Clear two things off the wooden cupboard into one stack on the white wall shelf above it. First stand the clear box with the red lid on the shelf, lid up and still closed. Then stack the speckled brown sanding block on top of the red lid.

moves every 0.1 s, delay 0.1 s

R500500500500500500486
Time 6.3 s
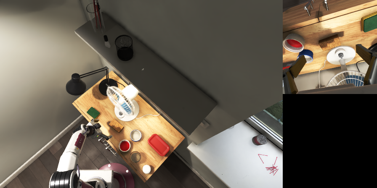C567 R433834321530591528433500574144

R508504501503502501500
R519510503508505503500
R531515504512507506500
R538516504515509508500
R541516503515510509500
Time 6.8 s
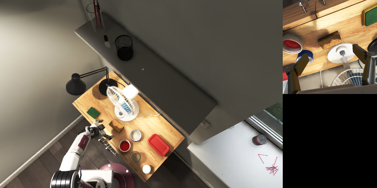C567 R441838323527589536439487578130

R541514501515510510500
R540512499513510512500
R539509497512509512500
R532504497510508510500
R524501496507505508500
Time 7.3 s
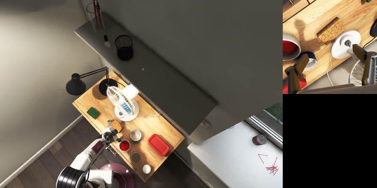C567 R456843323519586548452465581130

R517499495504504507500
R514499494502503507500
R513499494501503507500
R513499494502503507500
R513500494502503507500
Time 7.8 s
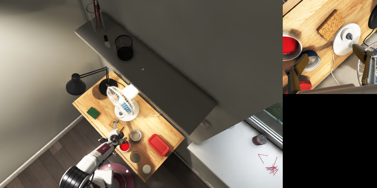C567 R464843320512584553462455581130

R518499492503504509500
R525497489504506513500
R531495484504507518500
R537493483504508522500
R544492483503509527500
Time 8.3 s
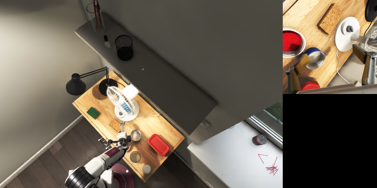C567 R473842316501583556476446580130

R551492486502510530500
R555493488501510533500
R556495488500509534500
R556499486499509534500
R555503483498509534500
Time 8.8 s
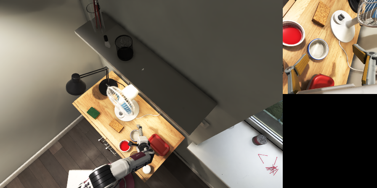C567 R495839311473576560514442580130

R554507480498509534500
R553509477498509534500
R552511475497508534500
R551513474497508534500
R550514473497508533500
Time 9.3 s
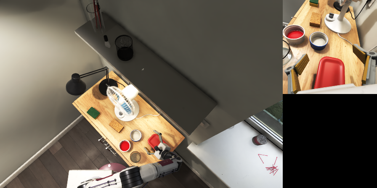C567 R518842302446558561549462578130

R547514473498508532500
R543513474498508530500
R537511478498507526500
R530509482499506521500
R521507488500504515500
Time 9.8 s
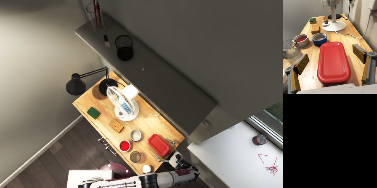C567 R537847290433535565568493573130

R512504494
hold
hold
R500500501500500500500
R500500501
hold
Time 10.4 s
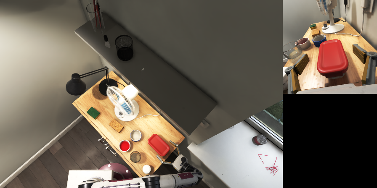C567 R541849288431528567570500572130

R500501501
R496508504
R492517508
R488524511
R487526512
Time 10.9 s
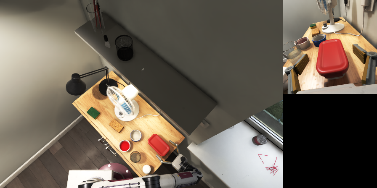C567 R540851289431528567570500572130

R489523511
R491519509
hold
R497506503
hold
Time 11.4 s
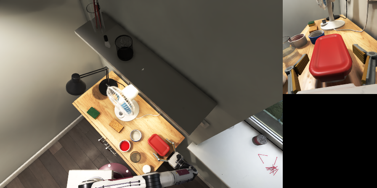C567 R535860293431528567570500572130

R500501500
hold
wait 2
R500500500500500500460
R500500500500500500460
R500500500500500500460
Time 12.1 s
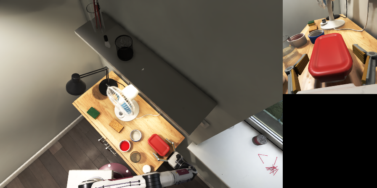C567 R535860293431528567570500572130

hold
R500500500500500500460
R500500500500500500490
R500498500500500500490
R500490500500500500490
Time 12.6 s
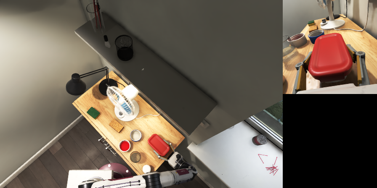C567 R535860293431528567570500572097

R500479501
R498465504500503500500
R496456507500507500500
R494455510500510500500
R494462511500512500500
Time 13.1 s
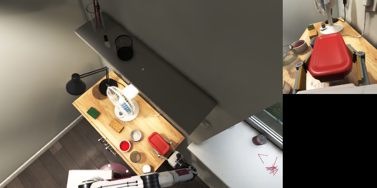C567 R534849295435528570573500568097

R495475509500509501500
hold
hold
hold
hold
R496487507500507500500
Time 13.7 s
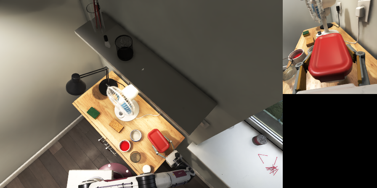C567 R533841297442528576579500561097

R492473515500515500500
R486462522500522499500
R484460525500526499500
R482460526500528500500
R481460526500529500500
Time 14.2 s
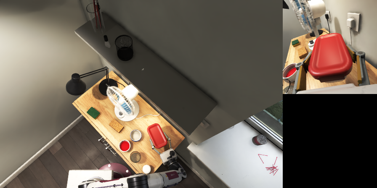C567 R528829305463527589592500538097

R479460526500530500500
R477460526500531500500
R477462523500532500500
R477464519500531501500
R478466516500529501500
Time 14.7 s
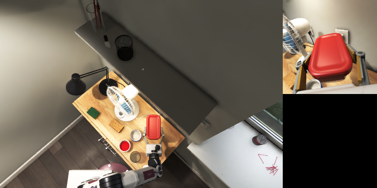C567 R520812316507527596600499493097

R479468512500526500500
R480470509500524500500
R482472506500522500500
R483473504500519500500
R484475502500517500500
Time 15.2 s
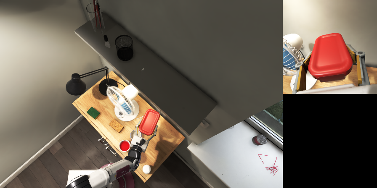C567 R510798321544528586589499455097

R485475500500515500500
R486477498501513500500
R487477497501511500500
R488477496501510500500
R489476496500509500500
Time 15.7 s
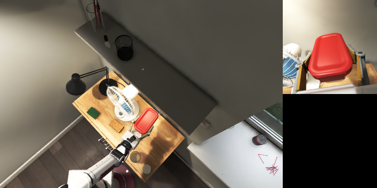C567 R504788320559527576579500438097

R489476495500508500500
R489476495500507500500
R489475494501507500500
R490474493501506500500
R490473492500506500500
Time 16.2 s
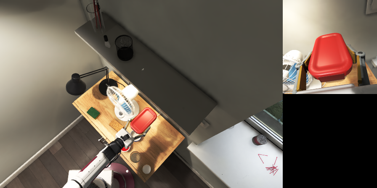C567 R500779318567527569572500431097

R491472492500505500500
R490470492500505500500
R490468491500504500500
R490466490500504500500
R490463489500503500500
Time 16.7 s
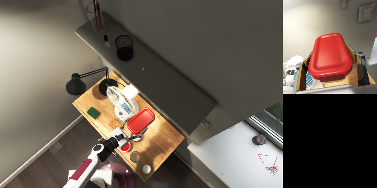C567 R496765314572527564566500425097

R489460488500503500500
R489456487500503500500
R488450486500503500500
R488444484500503500500
R487436483
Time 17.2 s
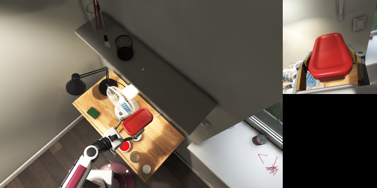C567 R492748309575527561563500422097

R488430482500502500500
R489424482
R490423483500501500500
R493421485
R496421488500501500500
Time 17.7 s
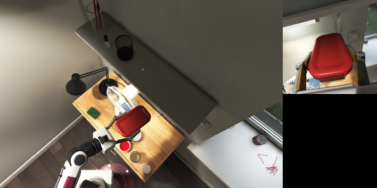C567 R487717301576528559561500421097

R500423494
R504428499501501499500
R509434505
R515443511501502498500
R520450517
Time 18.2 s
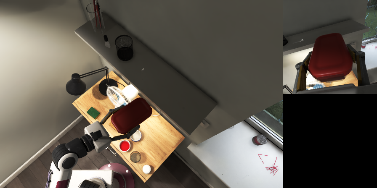C567 R488687300576529558561500421097

R526458524501503499500
R533468532
R539477540501502499500
R545488546501502498500
R549496549501502498500
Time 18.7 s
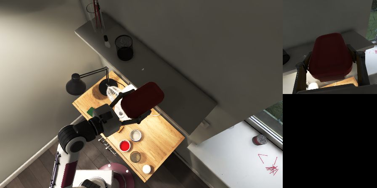C567 R502671314578529556558500419097

R548504548
R544509544501502499500
R536510536
R527510528
R517507517
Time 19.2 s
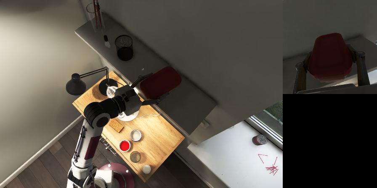C567 R519675332579528554556500417097

R508503508
hold
hold
hold
R504507504
R508513507
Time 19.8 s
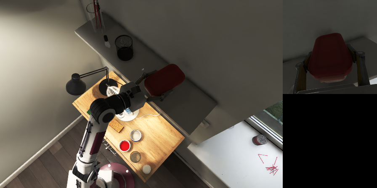C567 R521676334579528554556500417097

R510518508
R508518506
R504515503
R502512501
hold
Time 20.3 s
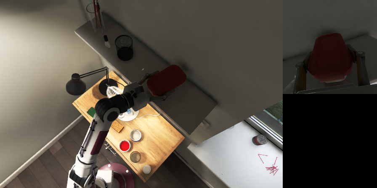C567 R524682337579527554556500417097

R500504500
hold
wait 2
R500501501500500500540
R500500501500500500540
R500500501500500500540
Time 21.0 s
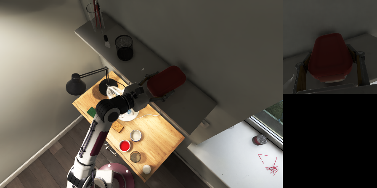C567 R524683337579527554556500417097

R500500501500500500540
R500500500500500500540
R500500500500500500525
hold
hold
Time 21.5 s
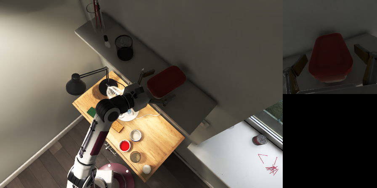C567 R524683337579527554557500417142

hold
hold
R489499492
R476498483
R459496473
R450496467
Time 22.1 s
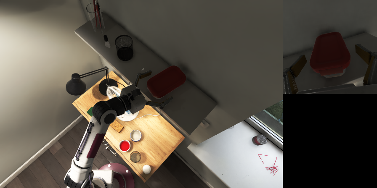C567 R520683334580527554556500417142

R444501465499500501500
R443510466499499502500
R446524472498499503500
R450537478497498504500
R457550486496497505500
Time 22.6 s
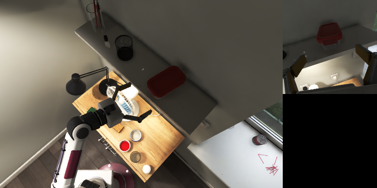C567 R497686320579528555557500418142

R463557491495497506500
R468563497495497506500
R472565500495497506500
R475566503495497506500
R478567504495497506500
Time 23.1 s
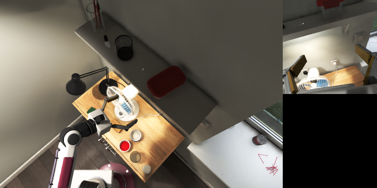C567 R482711317575536556560499420142

R479567506495497506500
R481567506496497506500
R481567507496496506500
R482568507495496506500
R482568507495497506500
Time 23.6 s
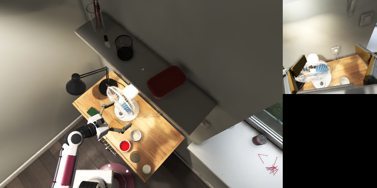C567 R473743320568546557564499423142

R483568507495497506500
R483568507495497506500
R483568507495497505500
R483568507495497505500
R482568507495496506500
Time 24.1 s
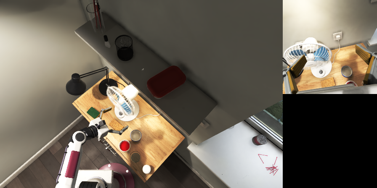C567 R466768323564554556567498426142

R482568506495496506500
R483568506495496506500
R483569506495497506500
R482569506494497507500
R482568505494497507500
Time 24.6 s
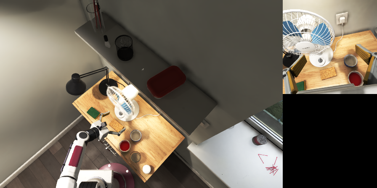C567 R459797325556562554570498429142

R482568504494496507500
R482568504494496507500
R481568504493496507500
R481567504493496508500
R481567503493496508500
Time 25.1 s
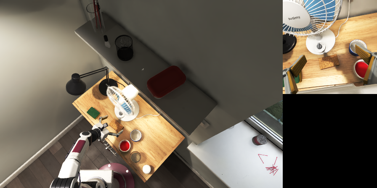C567 R451829328547573550574499433142

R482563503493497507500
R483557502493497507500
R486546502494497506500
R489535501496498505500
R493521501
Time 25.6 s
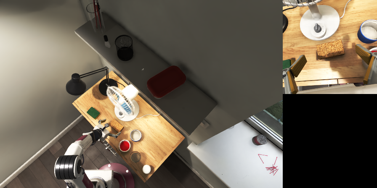C567 R444851329538581545577499436142

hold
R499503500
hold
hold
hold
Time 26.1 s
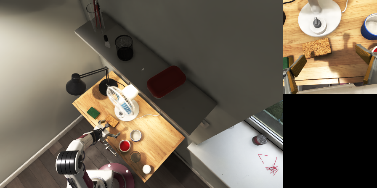C567 R443855329537582544577500436142

hold
hold
R498499506503500496500
R496499512507501492500
R493499518511501487500
R492499522515501484500
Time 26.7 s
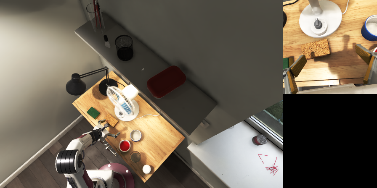C567 R443854330540579547577499436142

R491499523517500483500
R491500522519500483500
R492501519520499484500
R492502517520498484500
R493503514520497485500
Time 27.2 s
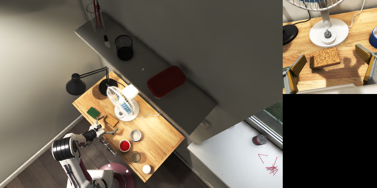C567 R440854339556555562575497434142

R493505512520496485500
R495509509519496486500
R496514508518496487500
R499522506513497491500
R501528505
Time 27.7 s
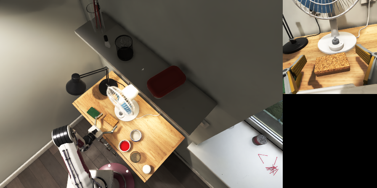C567 R437858344561521577578500438142

R502527503
R503522503501500499500
R502513502
R501506501
hold
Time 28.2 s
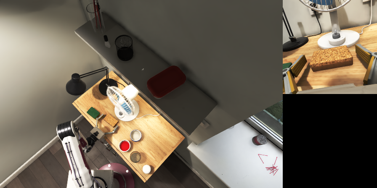C567 R437867346561515578579500439142

hold
R500500500500500500460
R500500500500500500460
R500500500500500500460
hold
R500500500500500500460
R500500500500500500460
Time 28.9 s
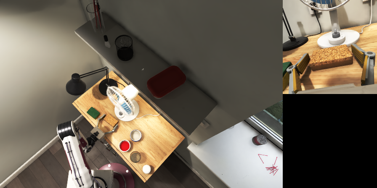C567 R437867346561515578579500439112

R500499500500500500490
R500491500500500500490
R500481500500500500490
R499470498
R497463496500501500500
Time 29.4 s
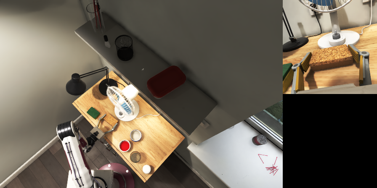C567 R437864346560515578579500439109

R496461496500502500500
R496465497
R498477498
hold
hold
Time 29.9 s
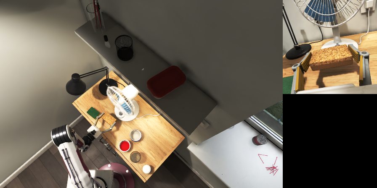C567 R436850344562516577578500437109

hold
hold
R499483500500502500500
R499465499500503500500
R501445498500504500500
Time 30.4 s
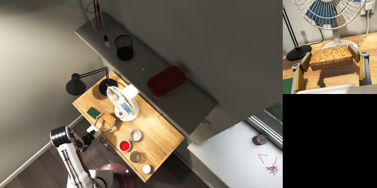C567 R436847344563515577577500437109

R503436498500504500500
R506430498500505500500
R507429497500505500500
R509429497501505500500
R511429497501505500500
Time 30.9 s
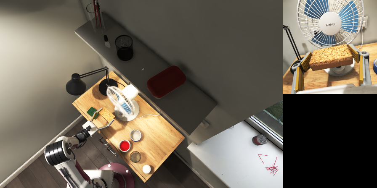C567 R438820343567516572573500432109

R513429496501505500500
R514429495500504499500
R515430495500504499500
R516430495500504499500
R517430495501504500500
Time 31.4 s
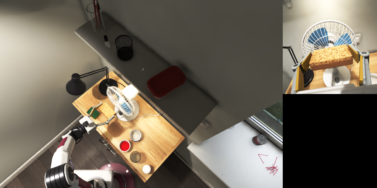C567 R444787342572516567568500427109

R517430494501503500500
R518431494501503500500
R518431493500503499500
R518431493500503499500
R519431493500503500500
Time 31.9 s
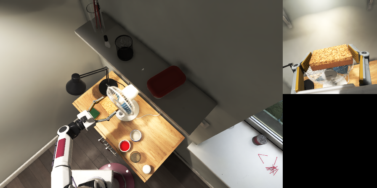C567 R452758339575516564565500424109

R520431493501503500500
R520431492
R520432492501502499500
R521432492501502499500
R522432492501502499500
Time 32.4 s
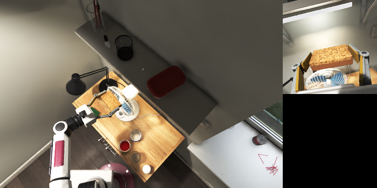C567 R459731336577516562563500422109

R523432492501502499500
R524432491500502499500
R524433492500502499500
R525434491500502499500
R527435492501502499500
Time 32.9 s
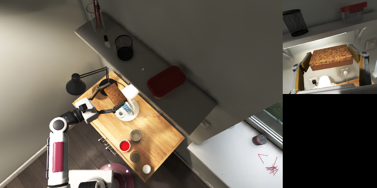C567 R469703333579517559560500420109

R530435491501502499500
R533437493501502499500
R535442493
R536448495
R538456497501501499500
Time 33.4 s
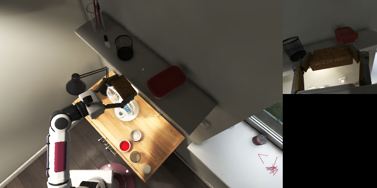C567 R483677330580517558559500419109

R542464499
R545471501501502499500
R553481505
R560490510501502498500
R562501513
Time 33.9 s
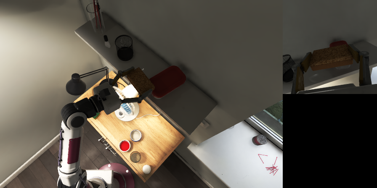C567 R502664331581517557558500418109

R557508514
R546512512
R535513510500501500500
R521509506
hold
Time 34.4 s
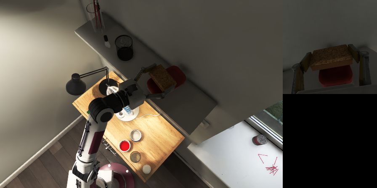C567 R523668336582516556556500417109

hold
hold
hold
R505504504
R509508507
R511512508
